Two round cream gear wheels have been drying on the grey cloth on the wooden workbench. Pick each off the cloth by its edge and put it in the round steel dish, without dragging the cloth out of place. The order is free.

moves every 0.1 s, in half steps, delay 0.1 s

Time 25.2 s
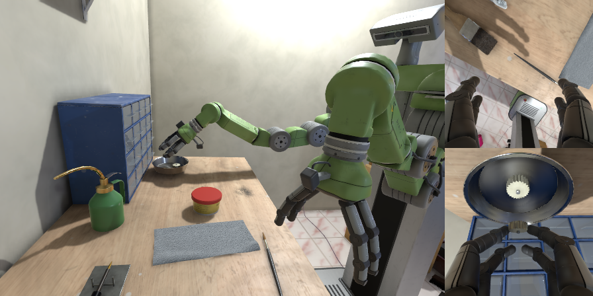C517 R440570465424564489515500401027t518478646i518521646m482512644r482487644e559557484 L540561326493600495444500583126t518574647i518426647m482426647r482574647e602533368

hold
R502500500
R502500498
hold
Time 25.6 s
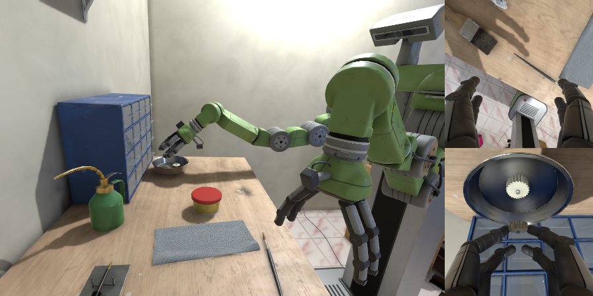C517 R440571465424564489515500401027t518478646i518521646m482512644r482487644e559557484 L540561326493600495444500583126t518574647i518426647m482426647r482574647e602533368

hold
hold
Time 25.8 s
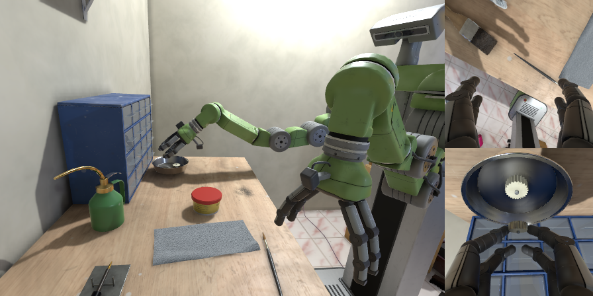C517 R440571465424564489515500401027t518478646i518521646m482512644r482487644e559557483 L540561326493600495444500583126t518574647i518426647m482426647r482574647e602533368

R504510503
R504522503498500500500
R504534503
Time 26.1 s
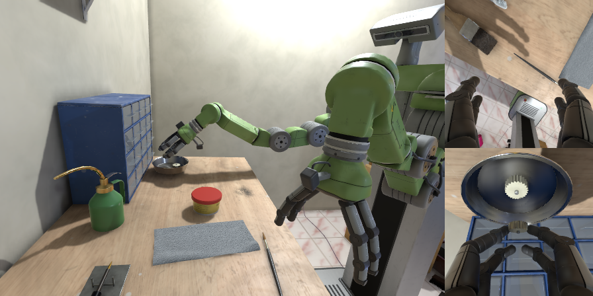C517 R440571465424564489515500401027t518478646i518521646m482512644r482487644e560557484 L540561326493600495444500583126t518574647i518426647m482426647r482574647e602533368

R502536502
R504536503
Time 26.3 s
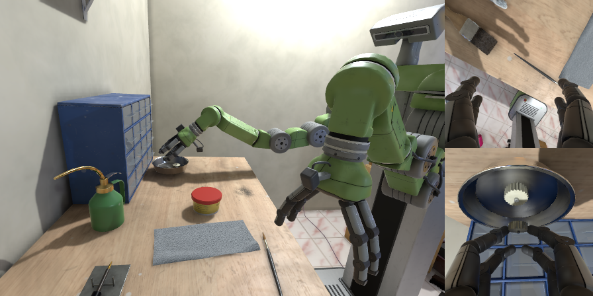C517 R440575465424564488515499401027t518478646i518521646m482512644r482487644e560559484 L540561326493600495444500583126t518574647i518426647m482426647r482574647e602533368

R504530503
R504520503
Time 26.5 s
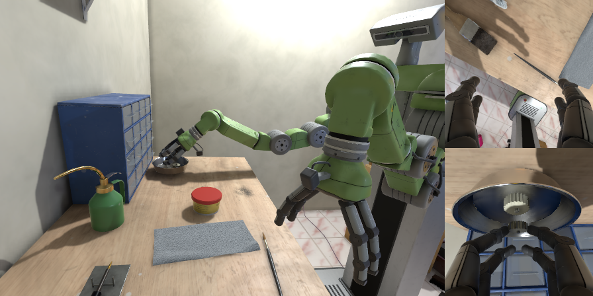C517 R440580465424564488515499401027t518478646i518521646m482512644r482487644e561561484 L540561326493600495444500583126t518574647i518426647m482426647r482574647e602533368

R502510502
hold
